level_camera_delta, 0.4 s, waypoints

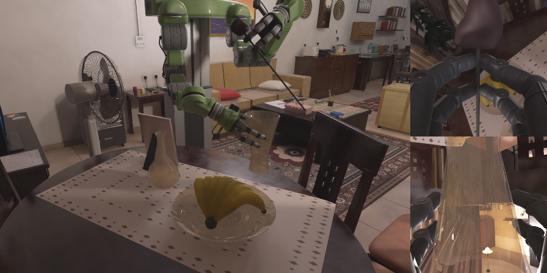R 179 322 861, 87 46 -16, 18 -1 98, 68, tips 19 -45 147, 18 40 146, -18 47 147, -18 -49 147. L 138 26 840, -59 43 -69, -47 51 72, 0, tips 18 7 147, 18 -9 146, -18 -9 146, -18 8 146. Camera 526, 0 35 94, 100 1 0

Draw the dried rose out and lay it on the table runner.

R433434483500530499485t500511499i500480497m500481499r500525498 L533521505485497469501t500494498i500509496m500509496r500492496
